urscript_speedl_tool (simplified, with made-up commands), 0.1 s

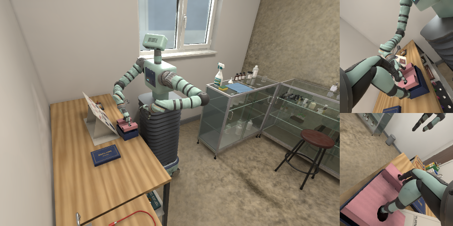R -301 754 1087, -1 100 -2, 59 -1 -81, 53, tips 13 -4 104, 13 87 104, 5 36 59. L -148 633 1017, -27 94 21, 74 34 -58, 33, tips 12 0 104, 16 -27 85, 1 -64 103. Base. Camera 864, 2 51 86, 100 -5 0

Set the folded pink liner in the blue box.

right: speedl(in_tool([-0.005, 0.004, 0.012, -0.07, -0.16, 0.00]), a=5)
right: rq_move(134)
right: set_thumb([0.000, 0.000, 0.000])
right: set_index([0.000, 0.000, 0.000])
right: set_middle([0.000, 0.000, 0.000])
left: speedl(in_tool([0.000, 0.000, 0.000, 0.00, 0.00, 0.00]), a=5)
left: rq_move(152)
left: set_thumb([0.000, 0.000, 0.000])
left: set_index([0.000, 0.000, 0.000])
left: set_middle([0.000, 0.000, 0.000])
set_base([0.000, 0.000, 0.00])
